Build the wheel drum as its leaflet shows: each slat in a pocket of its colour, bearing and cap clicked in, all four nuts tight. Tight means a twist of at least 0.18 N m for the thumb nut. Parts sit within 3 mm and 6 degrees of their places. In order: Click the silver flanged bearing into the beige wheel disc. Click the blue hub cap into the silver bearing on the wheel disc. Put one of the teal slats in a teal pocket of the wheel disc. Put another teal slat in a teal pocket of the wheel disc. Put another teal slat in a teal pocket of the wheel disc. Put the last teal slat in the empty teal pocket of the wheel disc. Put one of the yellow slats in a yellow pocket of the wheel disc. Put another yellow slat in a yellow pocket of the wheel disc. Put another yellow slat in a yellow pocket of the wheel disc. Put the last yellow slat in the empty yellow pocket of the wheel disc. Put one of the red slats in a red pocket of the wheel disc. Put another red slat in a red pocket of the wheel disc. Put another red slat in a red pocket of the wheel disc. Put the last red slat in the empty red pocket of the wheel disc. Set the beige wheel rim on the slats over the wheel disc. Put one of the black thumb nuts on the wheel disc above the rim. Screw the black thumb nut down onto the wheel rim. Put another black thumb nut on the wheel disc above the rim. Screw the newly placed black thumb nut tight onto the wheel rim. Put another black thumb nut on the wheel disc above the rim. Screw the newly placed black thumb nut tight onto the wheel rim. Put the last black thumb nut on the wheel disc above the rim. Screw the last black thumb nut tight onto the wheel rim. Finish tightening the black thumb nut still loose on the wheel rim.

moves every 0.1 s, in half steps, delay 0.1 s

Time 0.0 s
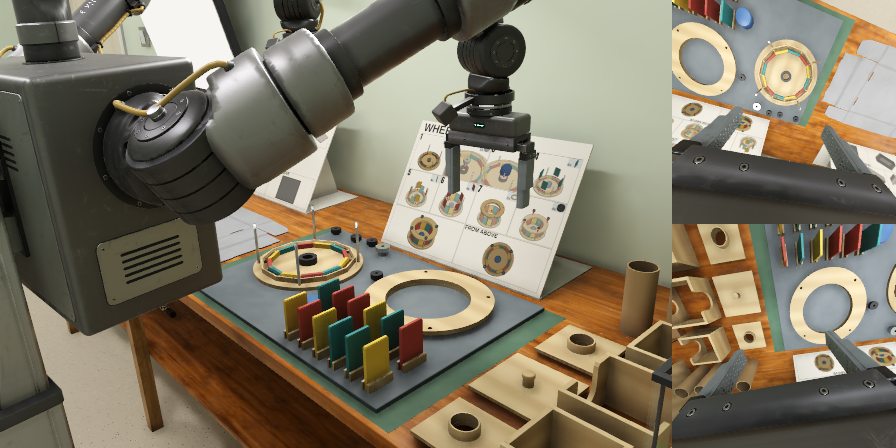C520 R552574473500600500429500571110e547489414 L480554556500600500429500571110e418477549

hold
R500496500 L500496500
R500488500e500490500 L500490500e500490500
R500478500e500478500 L500478500e500478500
R499468499e500466500 L499468499e499466501
R499460499e500460500 L499458499e500460500
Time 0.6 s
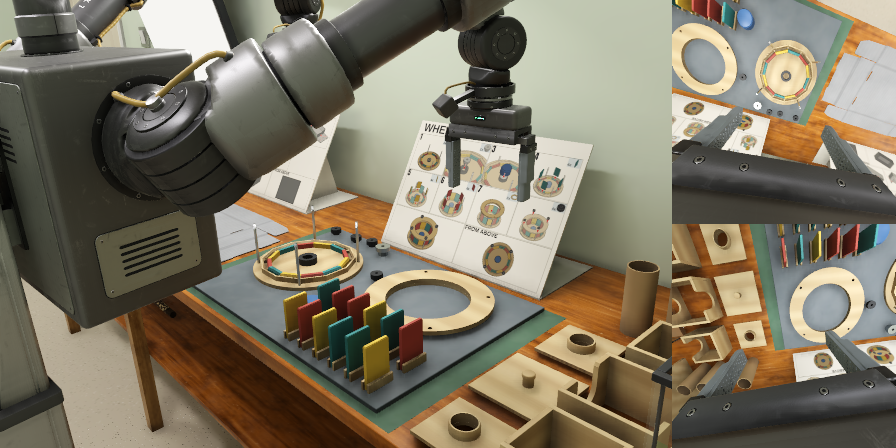C520 R552571473500600500429500571110e547486414 L480550556500600500429500571110e418474549

R499450501e499454499 L499448501e500454497
R500448500e497454500 L500448500e500452497
R500452500e500454500 L500454500e500454497
R500454500e500456500 L500454500e500456500
R500454500e500456500 L500454500e500456500
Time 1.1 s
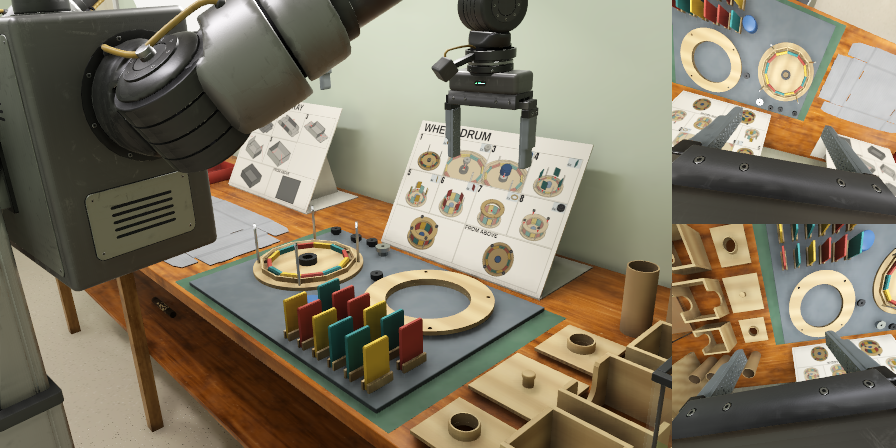C520 R552558473500600500429500571110e547475413 L480538556500600500429500571110e418463548

R499456499e500456500 L500456500e500456500
R499460499e500458500 L499460499e500458500
R500458500e500458500 L499458499e500458500
R500458500e500458500 L500458500e499458501
R500458500e500456500 L500456500e500458500
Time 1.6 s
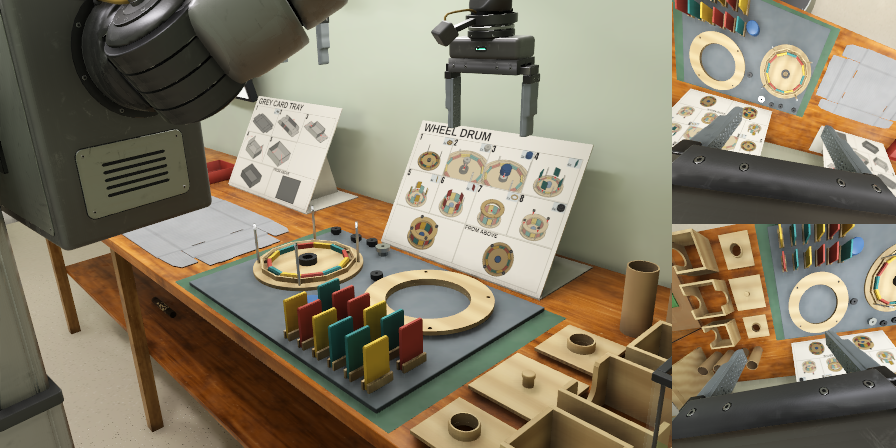C520 R552546473500600500429500571110e547463413 L480526556500600500429500571110e418451548

R500458500e500458500 L500458500e500458500
R500456500e500458500 L500458500e500458500
R500456500e500458500 L500456500e500456500
R499460499e500458500 L499458499e499458501
R499458499e500458500 L500458500e500458500
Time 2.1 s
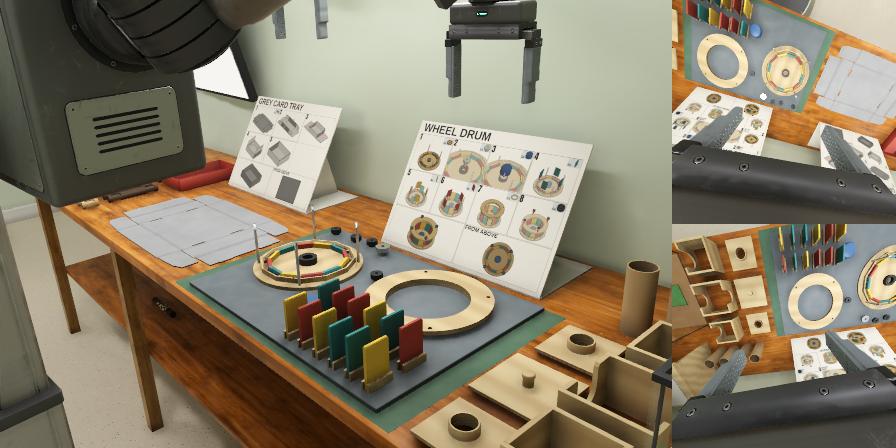C520 R552535473500600500429500571110e547452413 L480515556500600500429500571110e418440548

R500458500e500458500 L500460500e500458500
R500458500e500458500 L500460500e500458500
R500458500e500458500 L499458499e499458501
R499462501e501460501 L499460501e500460503
R499470501e503464503 L499470501e500464506
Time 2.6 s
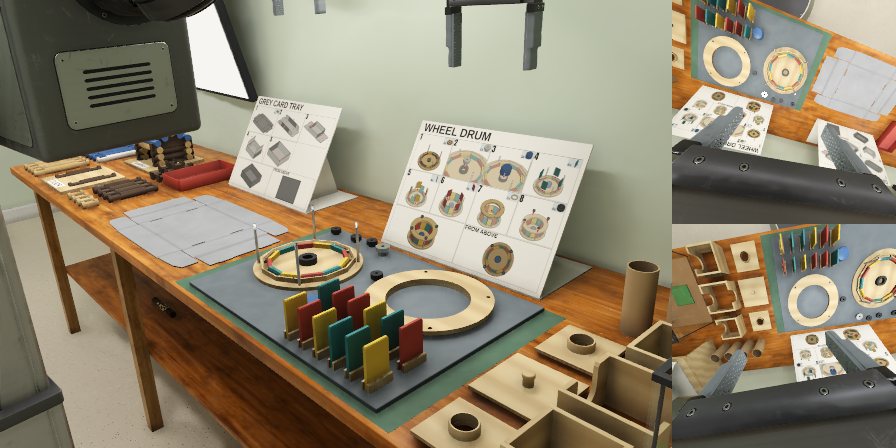C520 R552524473500600500429500571110e547441413 L480504556500600500429500571110e418429548

R500482500e503476500 L500482500e500476506
R500492500 L500492500
hold
hold
R500496500
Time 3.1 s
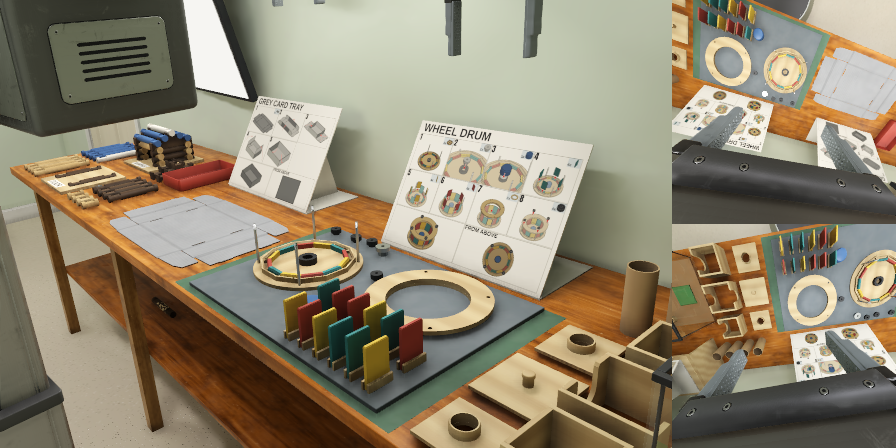C520 R552521473500600500429500571110e547436414 L480501556500600500429500571110e418424549

hold
B500500499
B499500492
B499500480
R501500496 L503498497 B498500464
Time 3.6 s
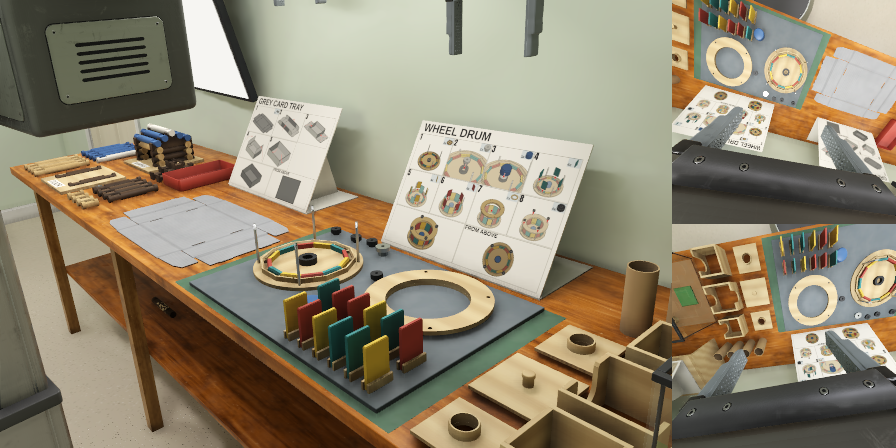C520 R553521471500600500430500572110e547435413 L482501555500600500430500572110e418424549

B497500451
L505498491 B496500441
B495500433
R498498496 B495500429
R497498498 B495500427
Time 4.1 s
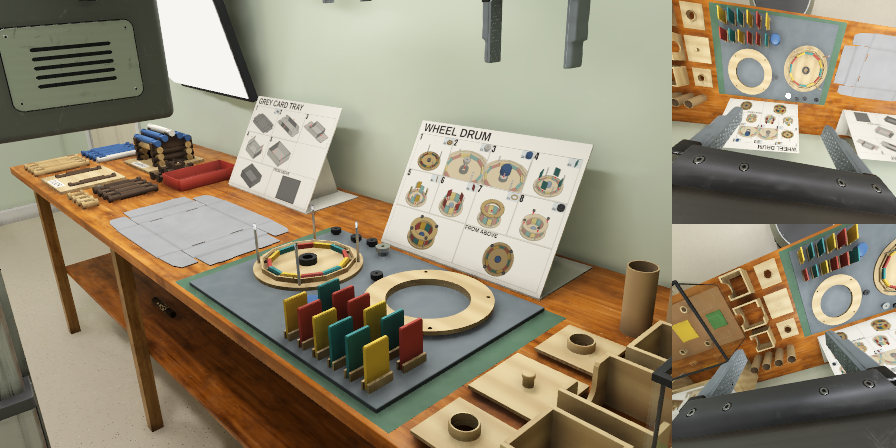C520 R557521438500600500447500585110e540435385 L506501534500600500447500585110e440424543

B495500430
B496500434
B496500441
B497500452
R499498504 B497500465
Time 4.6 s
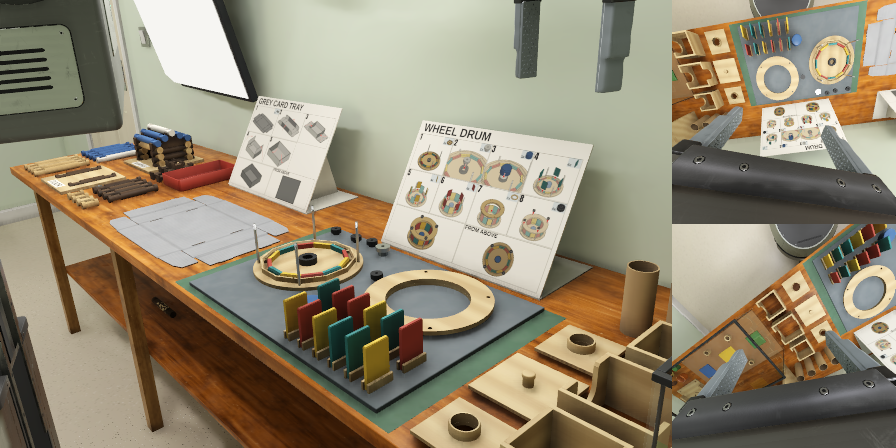C520 R553521398500600500469500595110e523435350 L527501505500600500469500595110e467424529

B498500479
R500498508 L498500508
L498500510
R501500506
hold
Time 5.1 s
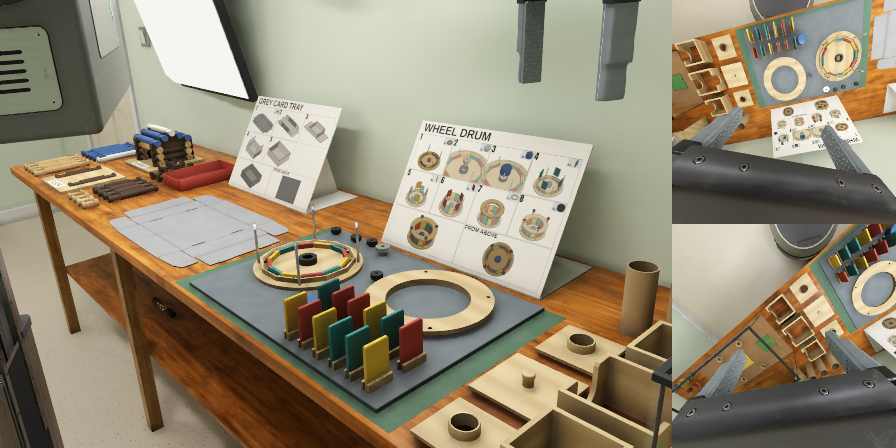C520 R551521391500600500474500597110e516435342 L530500499500600500474500597110e473424524

hold
hold
hold
hold
hold
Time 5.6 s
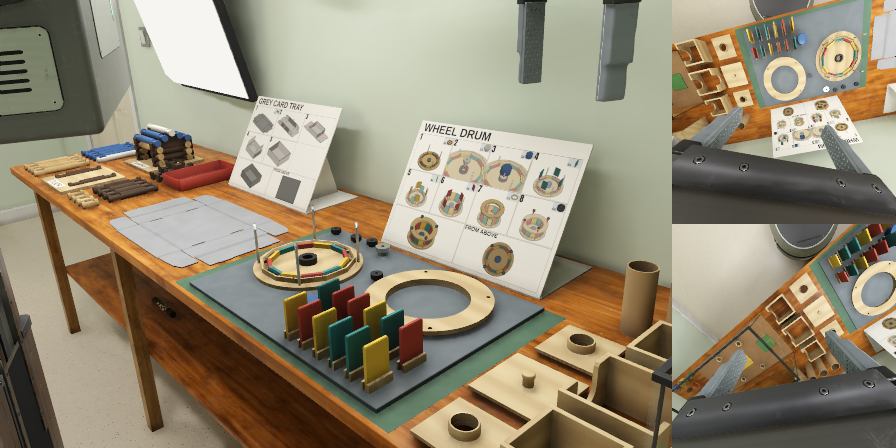C520 R551521391500600500474500597110e517435342 L530500499500600500474500597110e473424524

E504498
E524491
E553481
E579472
E586470
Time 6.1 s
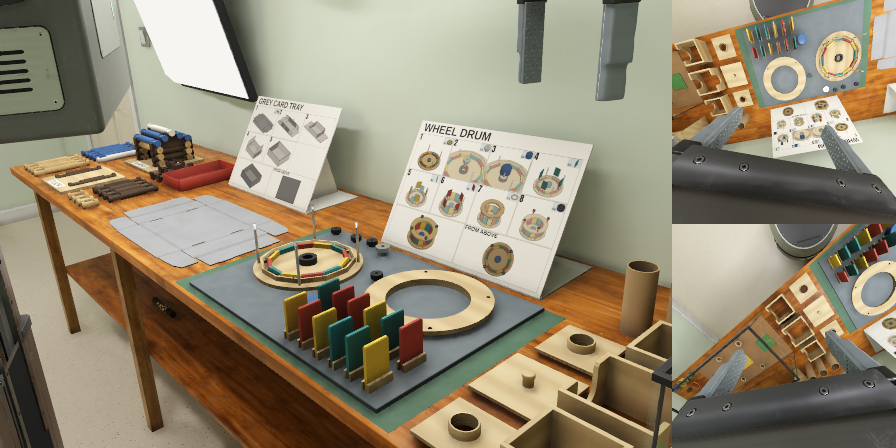C520 R551521391500600500474500597110e517435342 L530500499500600500474500597110e473424524

E570476
hold
hold
hold
hold
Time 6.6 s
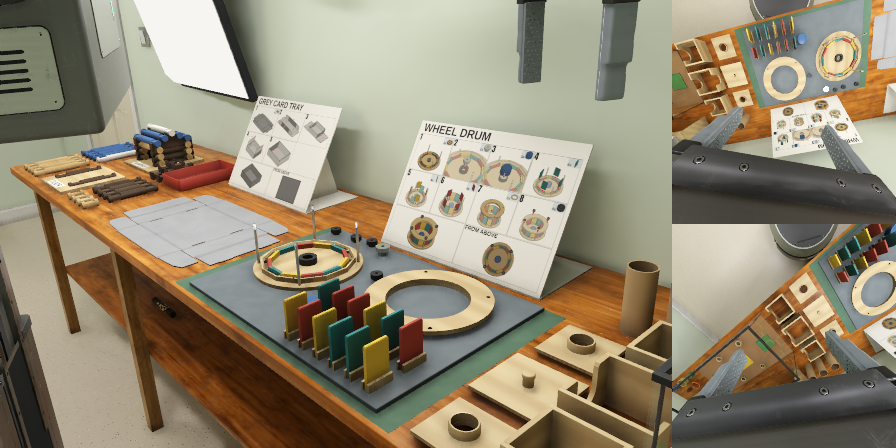C520 R551521391500600500474500597110e517435342 L530500499500600500474500597110e473424524

hold
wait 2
L497516510500502500460
L494536521500506500460
L490562537500510500460
L487580550500512500460
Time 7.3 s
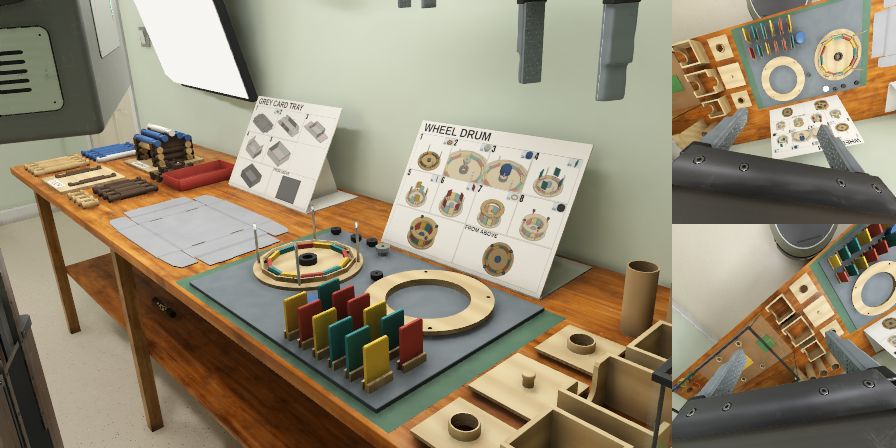C520 R551521391500600500474500597110e517435342 L529505502500600500477500597090e473425527

L487592558500514500467
L487594558500514500500e497548553
L485594556500514500500
L486592555500514500500e497564553
L485594556500514500500
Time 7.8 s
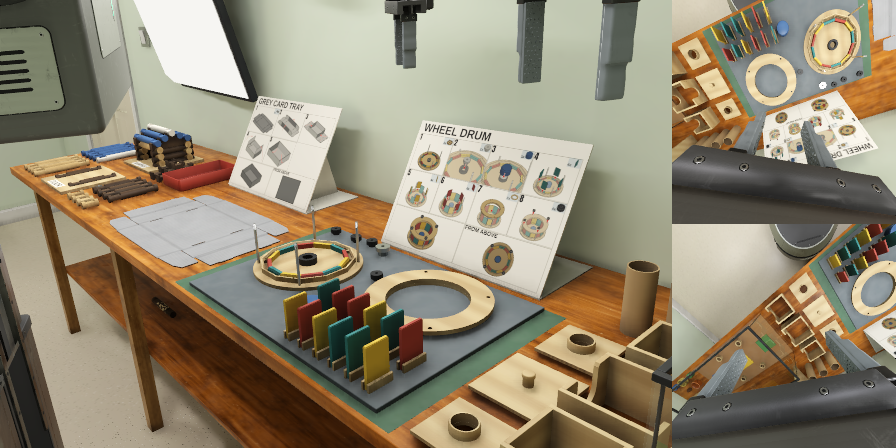C520 R551521391500600500474500597110e517435342 L526530517500600500489500599050e473438541

L487594558500514500500
L485594559500514500500e492572547
L487592558498514499500
L485594556501516498500
L485594556501516498500e490568530
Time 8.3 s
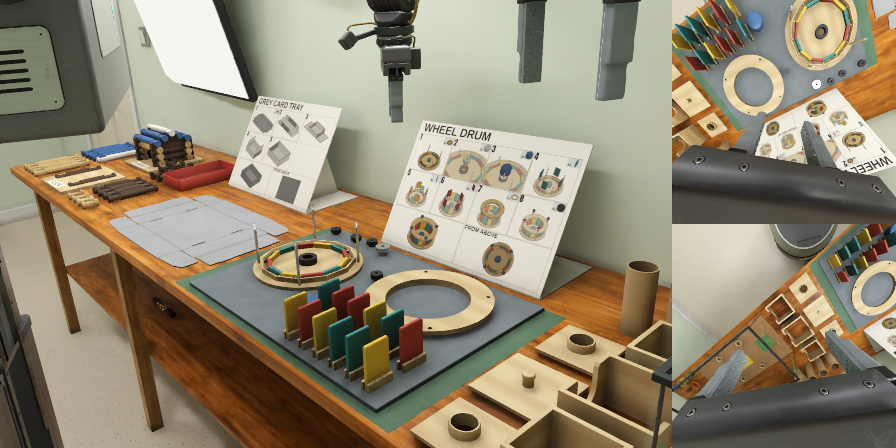C520 R551521391500600500474500597110e517435342 L522555532500600499503501600050e472457553

L486592555500514500500e488574529
L485592556500514500500e486566525
L485592556501514498500e488560519
L487594558501514498500e490572517
L487594558500514500500
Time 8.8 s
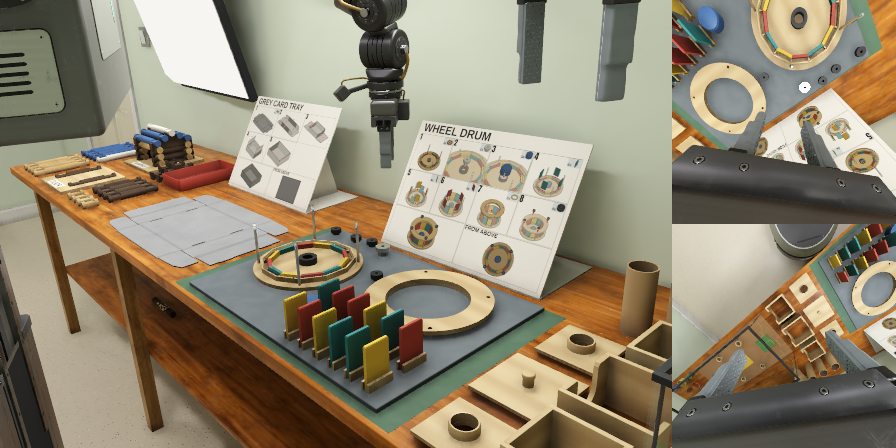C520 R551521391500600500474500597110e516436342 L519580547500600500516500599050e469474560

L485594554500514500500
L489592547501512498500
L491594538501510498500e494580491
L493594522e500580480
L496590509e507572470
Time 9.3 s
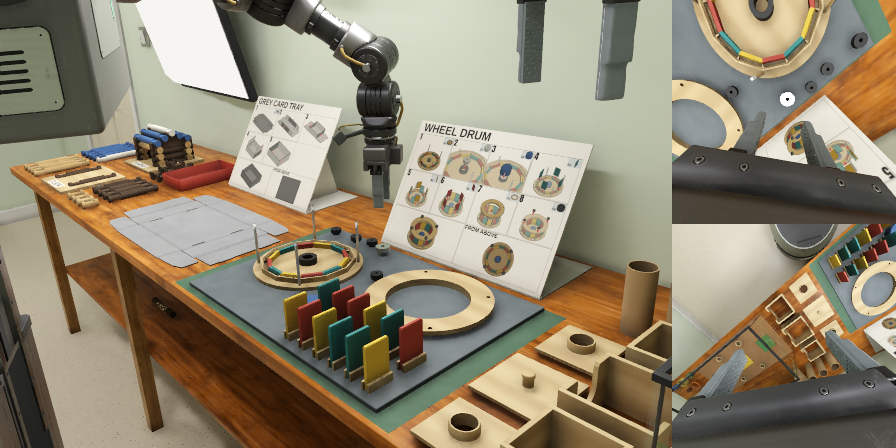C520 R551521391500600500474500597110e517435342 L516605559499600500527500596050e468494560

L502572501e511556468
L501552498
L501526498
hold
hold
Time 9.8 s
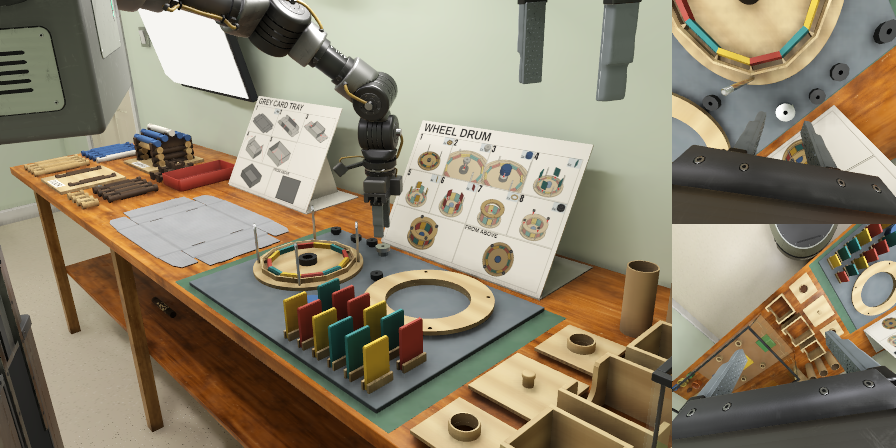C520 R551521391500600500474500597110e517435342 L516619560500600500527500596050e470508553

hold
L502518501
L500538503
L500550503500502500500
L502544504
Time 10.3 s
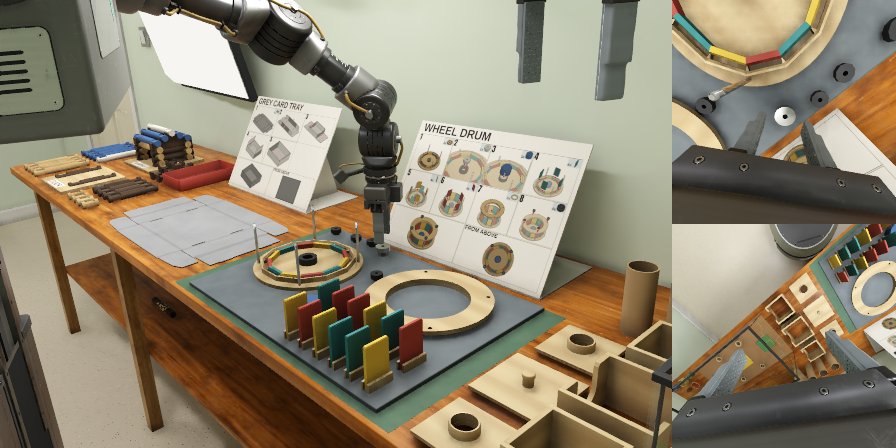C520 R551521391500600500474500597110e517435342 L516624560500600500527500596050e470511550

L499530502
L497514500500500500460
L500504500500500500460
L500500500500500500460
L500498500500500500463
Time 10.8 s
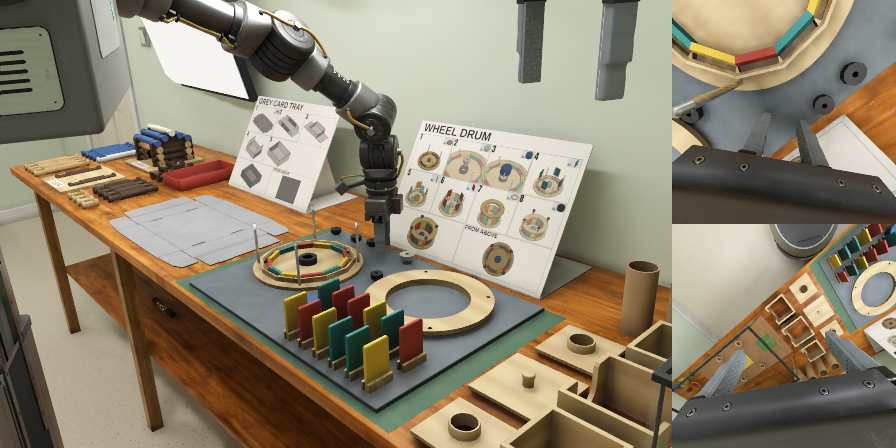C520 R551521391500600500474500597110e517435342 L516630560500600500528500596030e471518545

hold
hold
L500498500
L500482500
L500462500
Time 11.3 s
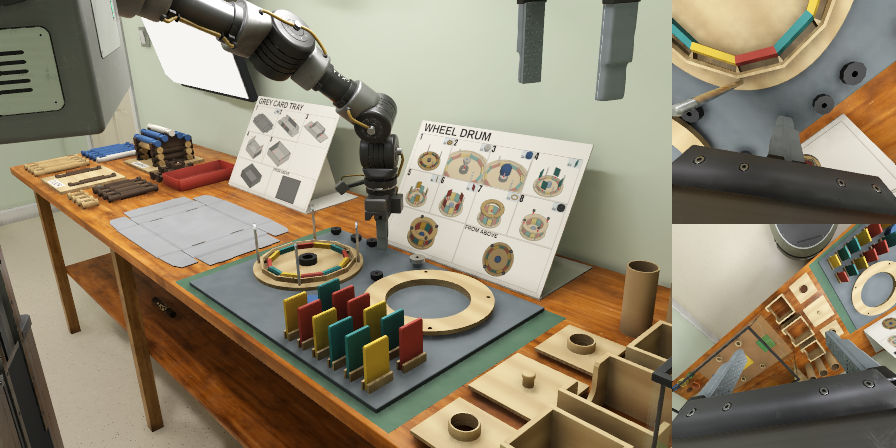C520 R551521391500600500474500597110e517435342 L516629560500600500528500596000e471518545

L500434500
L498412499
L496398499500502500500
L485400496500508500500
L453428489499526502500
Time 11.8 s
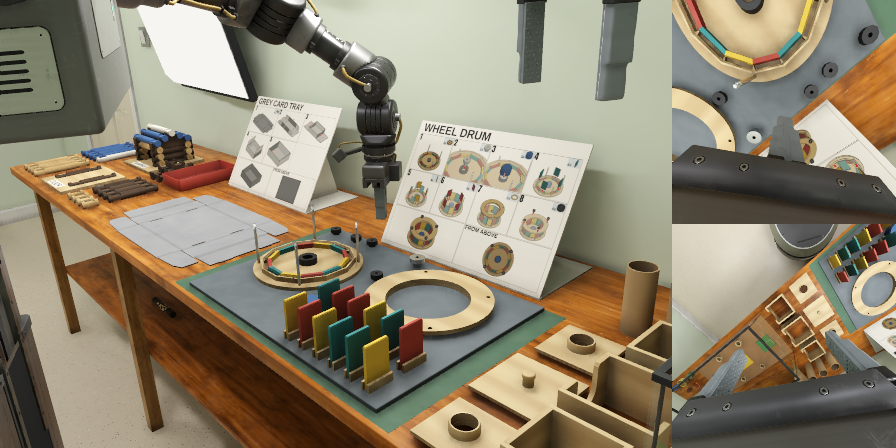C520 R551521391500600500474500597110e517435342 L515609560500600500529500596000e468502557

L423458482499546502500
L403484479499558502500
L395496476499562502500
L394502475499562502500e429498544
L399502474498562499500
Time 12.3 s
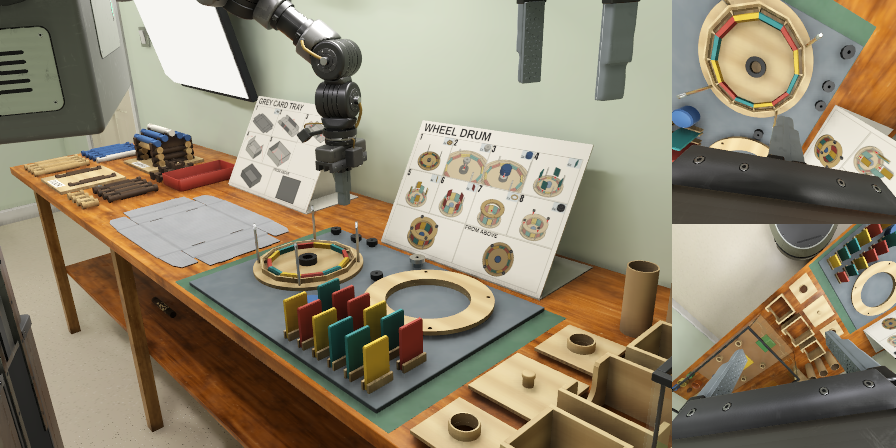C520 R551521391500600500474500597110e517435342 L493601555500600500568500573000e453490572

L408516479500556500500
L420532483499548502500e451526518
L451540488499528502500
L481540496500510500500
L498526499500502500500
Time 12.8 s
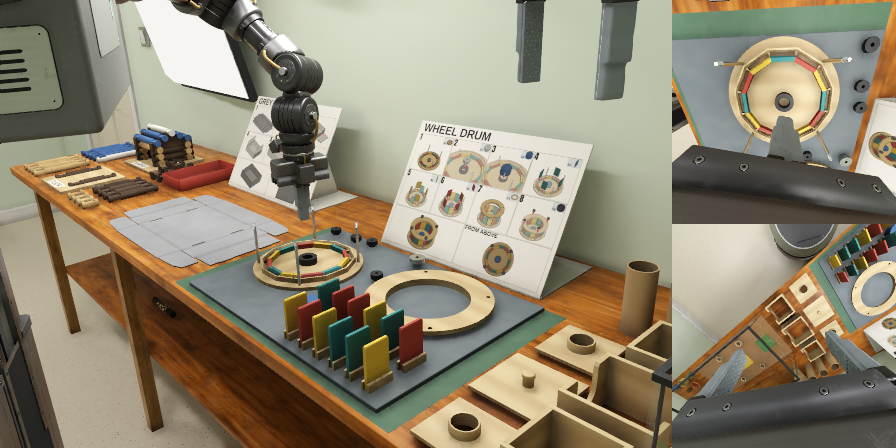C520 R551521391500600500474500597110e517435342 L474607551500600500591500541000e439495579

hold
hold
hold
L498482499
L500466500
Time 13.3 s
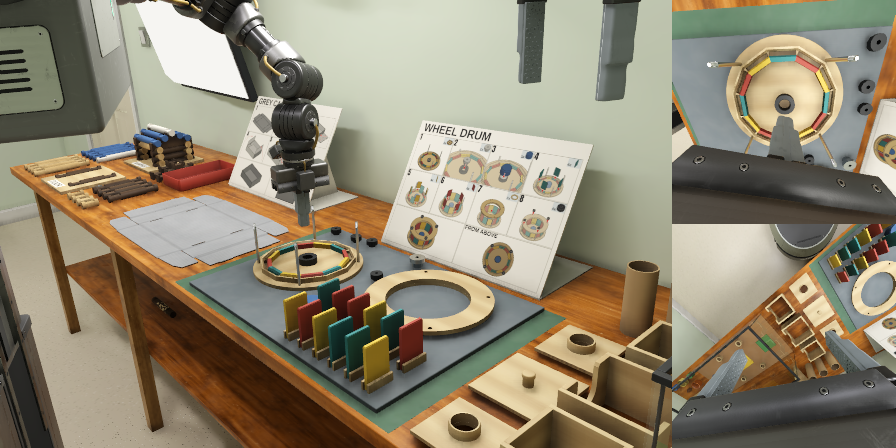C520 R551521391500600500474500597110e517435342 L474609551500600500591500541000e440497578

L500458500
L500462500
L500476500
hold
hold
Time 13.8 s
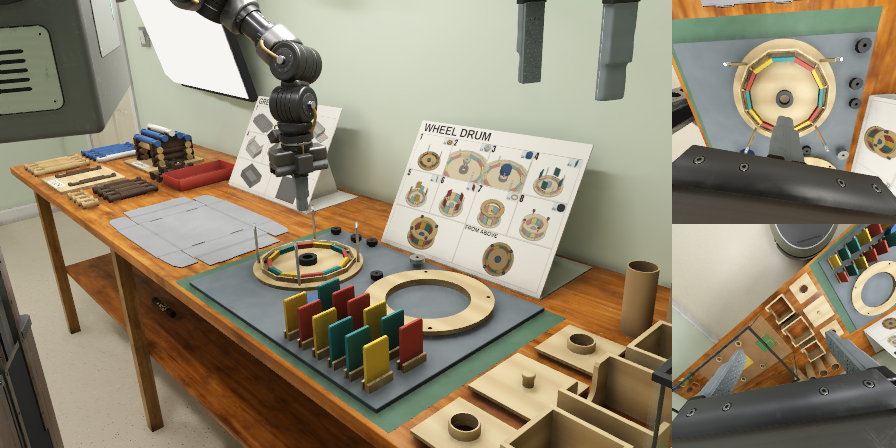C520 R551521391500600500474500597110e517435342 L474601551500600500591500541000e437492580

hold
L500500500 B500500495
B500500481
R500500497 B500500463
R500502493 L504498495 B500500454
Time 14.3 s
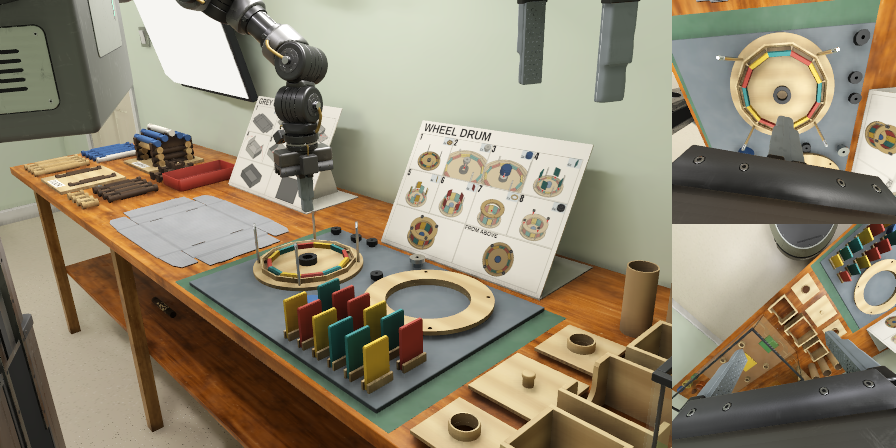C520 R549521387500600500478500598110e515435340 L479601549500600500593500537000e440492579

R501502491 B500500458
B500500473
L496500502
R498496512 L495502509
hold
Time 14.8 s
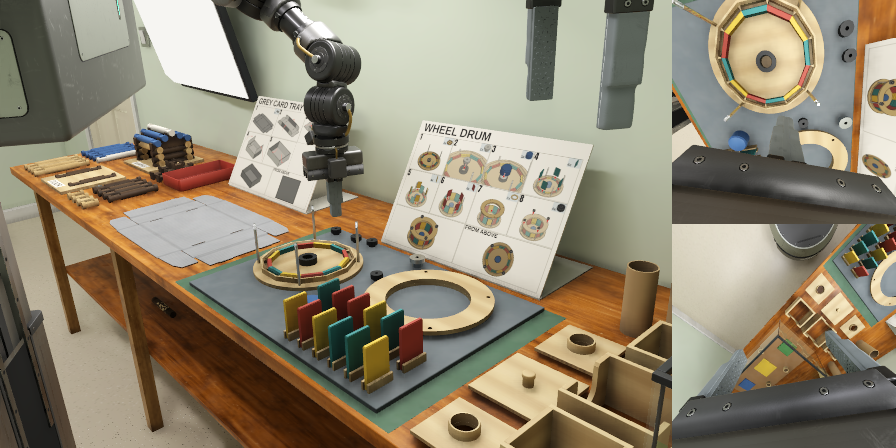C520 R545521369500600500488500599110e503435326 L492601539500600500596500527000e459492573

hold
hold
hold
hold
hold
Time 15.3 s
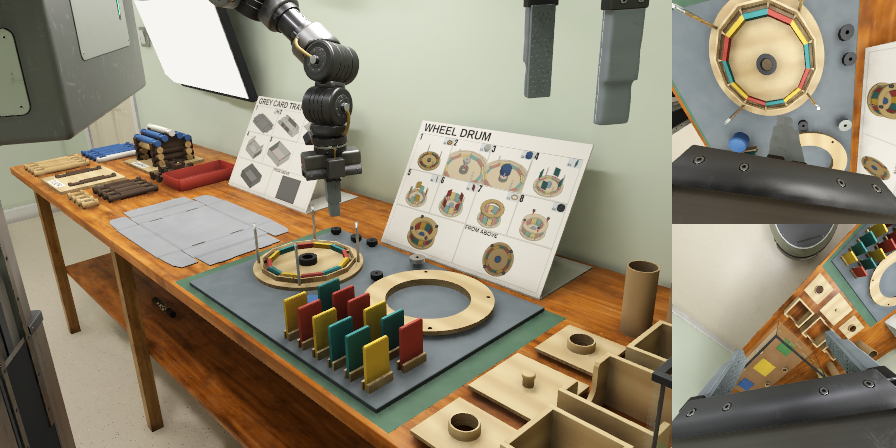C520 R545521370500600500488500599110e504435327 L491601539500600500596500528000e458492574

hold
hold
L521500500500504500540
L546498500500508500540
L579498502500512500540
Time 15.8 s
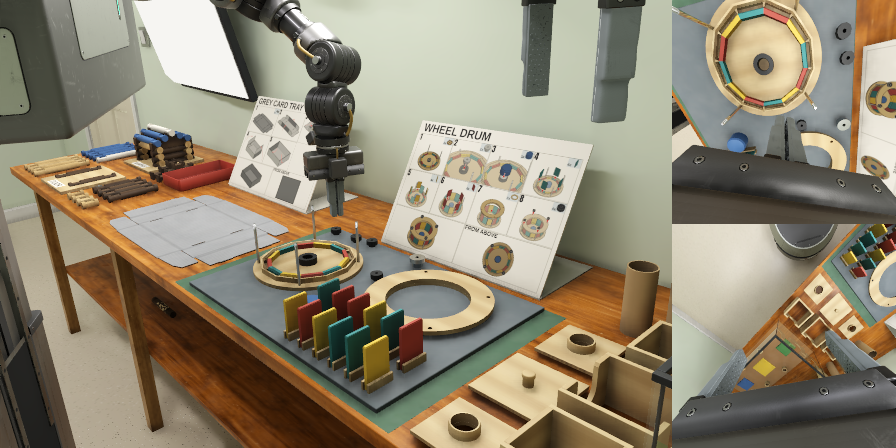C520 R544521371500600500488500599110e504435327 L494601540500600500597500526009e459492573

L600500505500516500534
L615500507500520500500
L614502508500520500500e576500437
L611510506501518498500
L600522505501516498500
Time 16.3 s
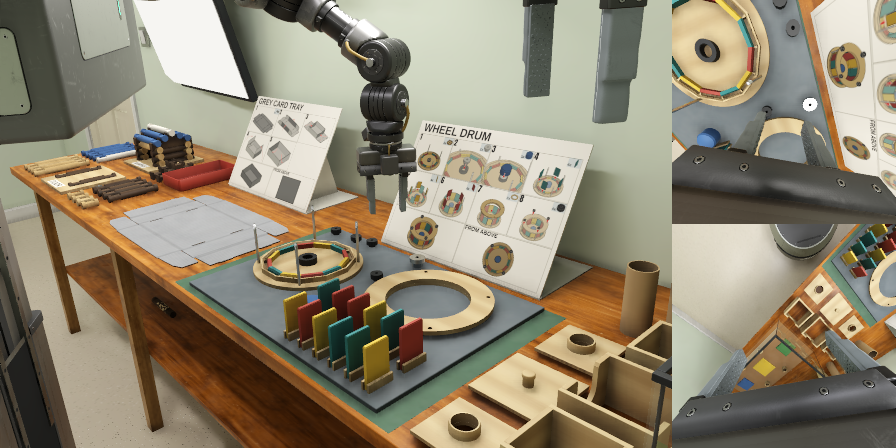C520 R545521371500600500488500599110e504435327 L521601542499600499599501510050e475493561

L565552502501512498500
L529576502
L505578503
L498560503
L497532501
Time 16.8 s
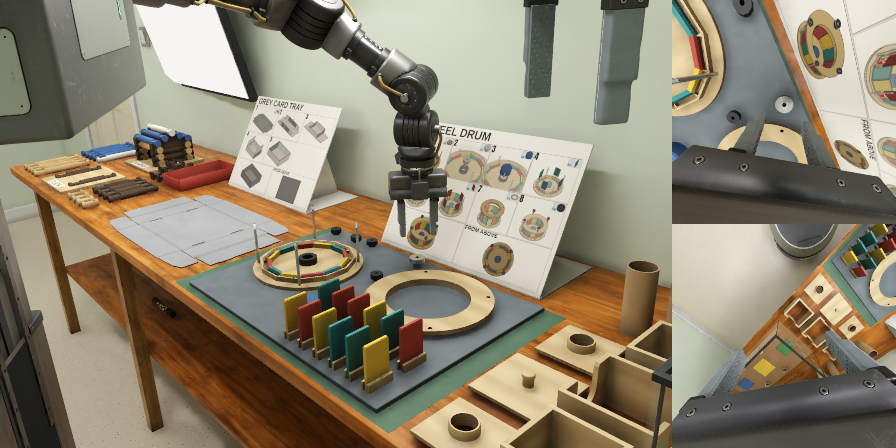C520 R545521371500600500488500599110e504435327 L533616542500600499600500503050e486505545

L498510499
hold
hold
L499512502
L500524504
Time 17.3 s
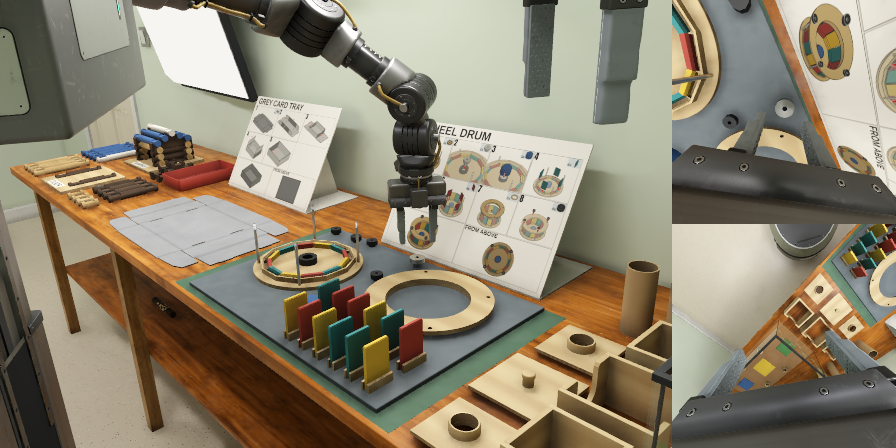C520 R545521371500600500488500599110e504435327 L533619542500600500600500504050e486508543

L499536506
L499540506502500501500
L499536502
L500528500
L500516500
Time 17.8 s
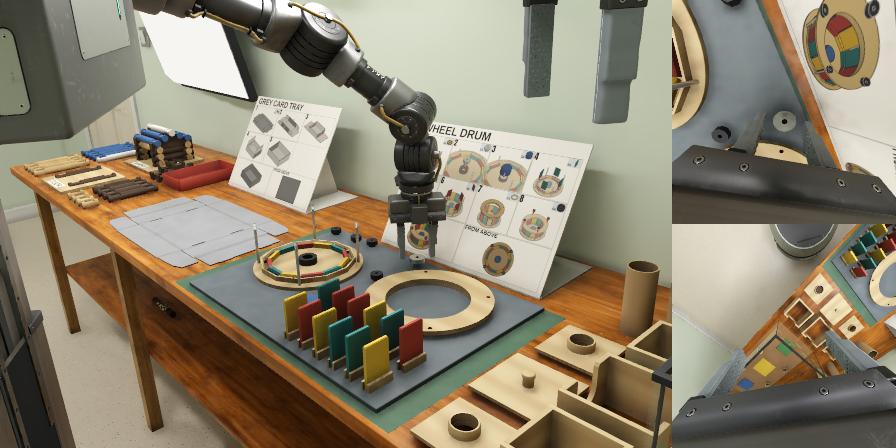C520 R545521371500600500488500599110e504435327 L533628543499600500600501504050e487516537

L499508502
L501502503
hold
hold
L500500500500500500460
L500500500500500500460
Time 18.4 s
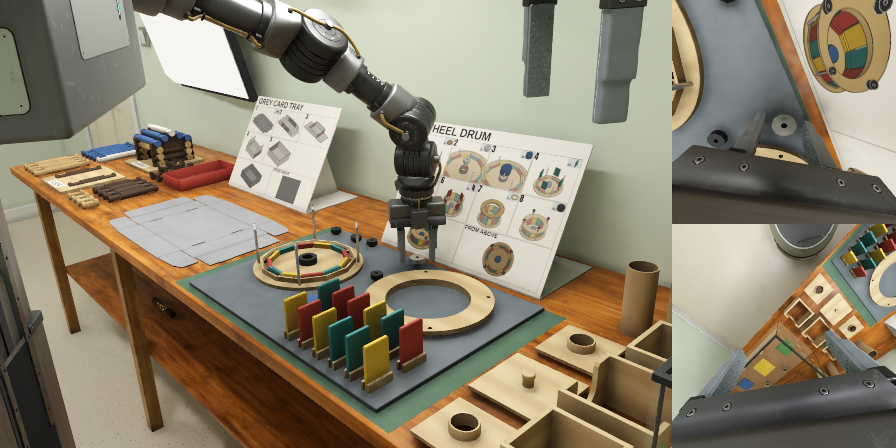C520 R545521371500600500488500599110e504435327 L533630543500600500600500504050e487518535

L498500499500500500460
L498500499500500500462
hold
hold
L500496500
L500480500
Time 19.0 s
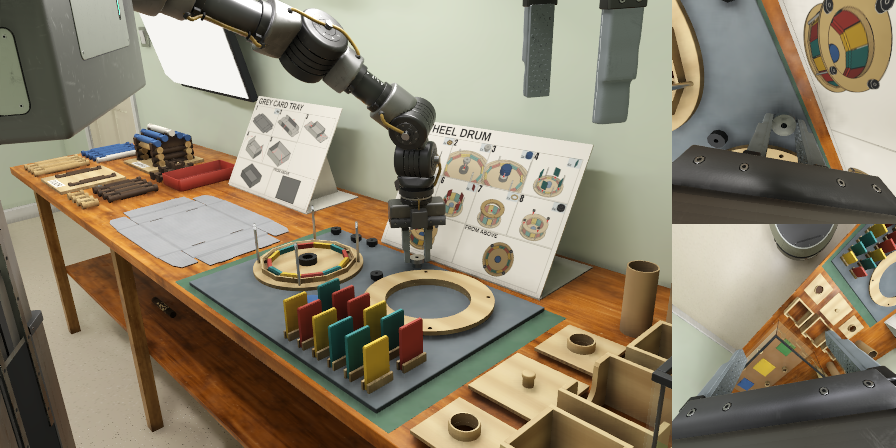C520 R545521371500600500488500599110e504435327 L533630543500600500600500504031e487518535

L502458501
L500428500
L497406501e492414560
L490394501e489406560
L476400503499504502500e475418562
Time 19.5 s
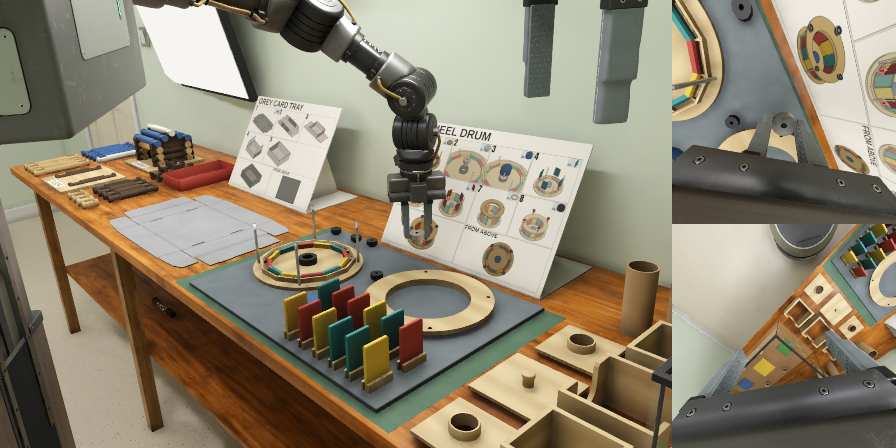C520 R545521371500600500488500599110e504435327 L533613543500600501600500504031e486506545

L442432506499508502500e458440568
L411466512499512502500
L392490513499514502500
L388498516498514499500
L388500513498514499500
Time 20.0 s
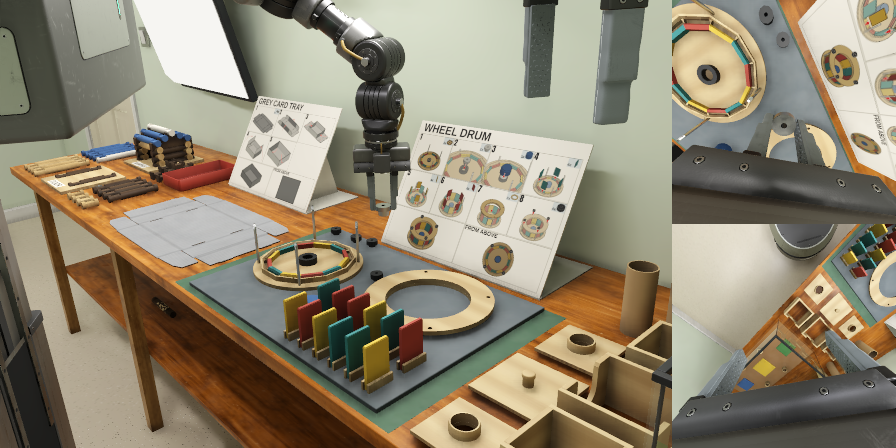C520 R545521371500600500488500599110e504435327 L513601546500600501600500495031e473491563

L389500511499514502500e417502555
L389500511499514502500
L392502513500514500500
L399514513500512500500
L412530511499512502500
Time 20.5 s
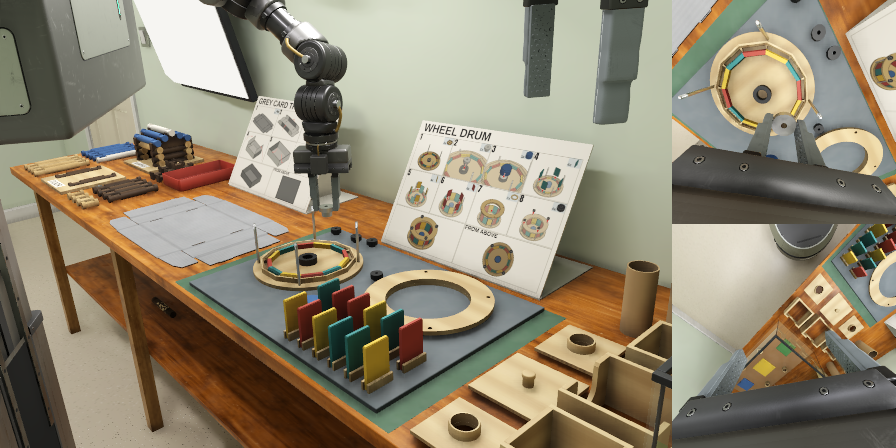C520 R545521371500600500488500599110e504435327 L484601549501600500598500482031e451491578

L445540508
L477540504
L497526501
hold
hold
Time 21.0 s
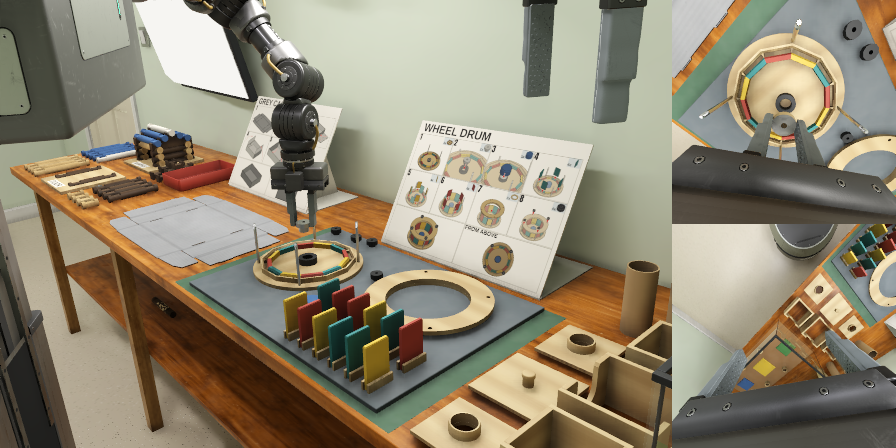C520 R545521371500600500488500599110e504435327 L474610551500600500598500478031e444495580

hold
hold
L500500500
L502510501
L503528499
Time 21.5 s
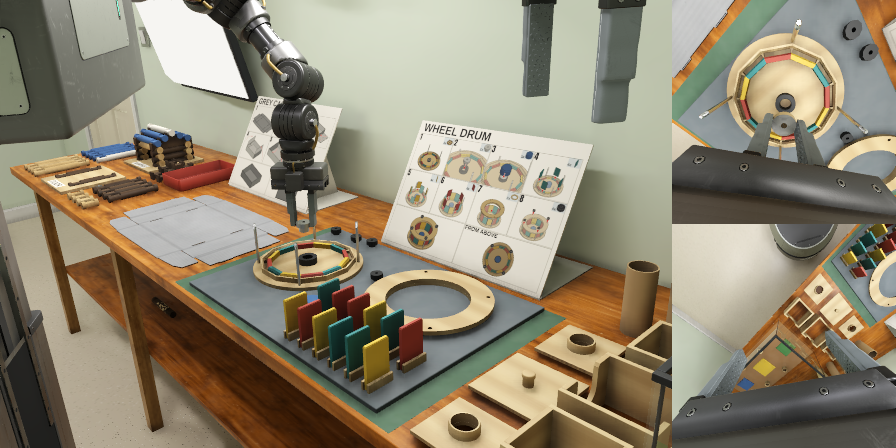C520 R545521371500600500488500599110e504435327 L474610551500600500598500478031e444495580

L501548498e509536489
L502560501
L501556503
L502542501
L500530500
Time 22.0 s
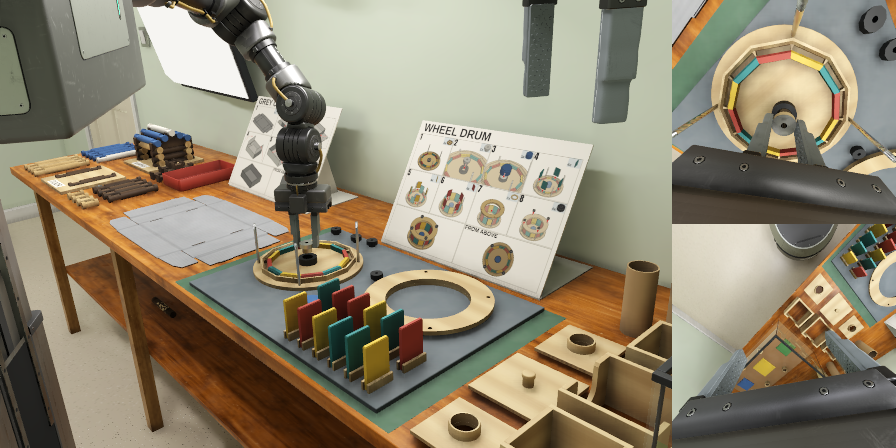C520 R545521371500600500488500599110e504435327 L475623551499600500598500478031e447503577

L498522499
L499520502
L499522502
L500520500
L499526502
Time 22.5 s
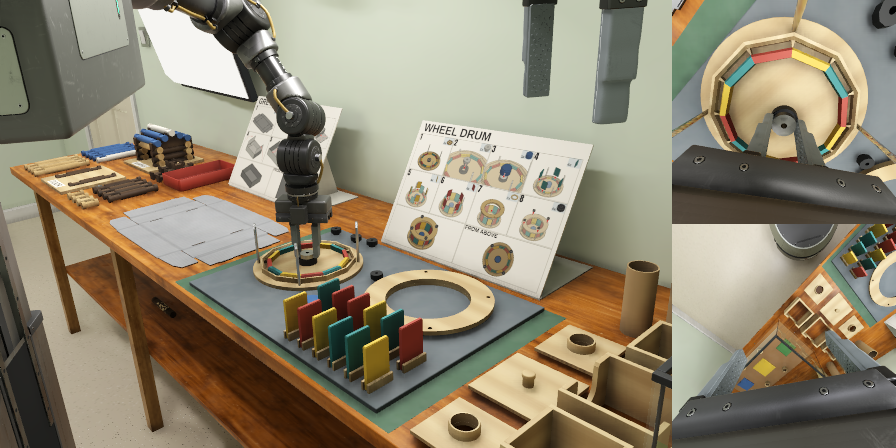C520 R544521371500600500488500599110e504435327 L475628551500600500598500478031e448507575

L499530502
L499530502500502500500
L499524502
L499514502
L499504502
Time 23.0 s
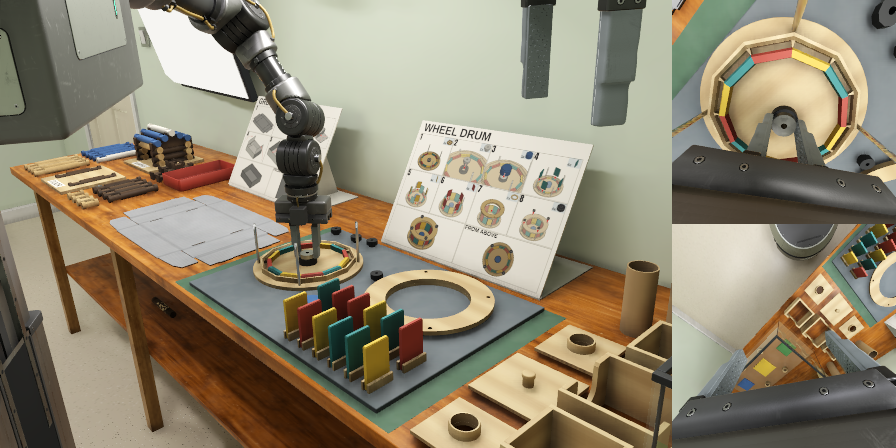C520 R544521370500600500488500599110e504435327 L475628551500600500598500478031e448507575

L499492502
L499488502
L501488498
hold
hold
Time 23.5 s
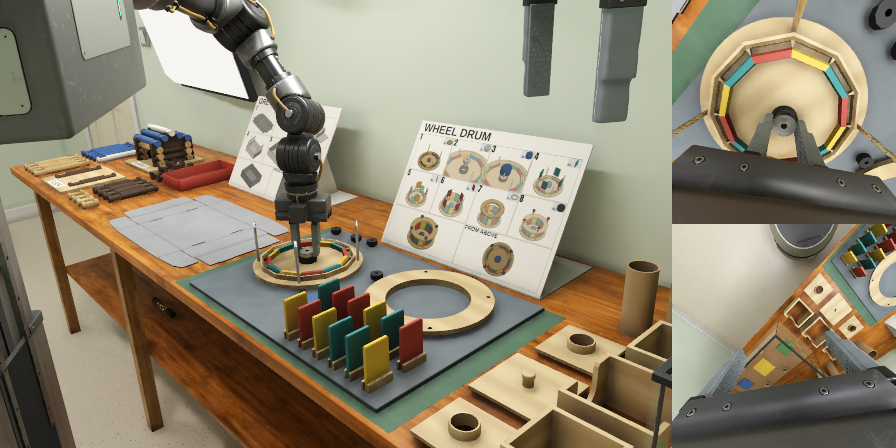C520 R545521371500600500488500599110e504435327 L475627551500600500597500477031e447506575

hold
hold
L500504500
L498508499500500500513
L498506499
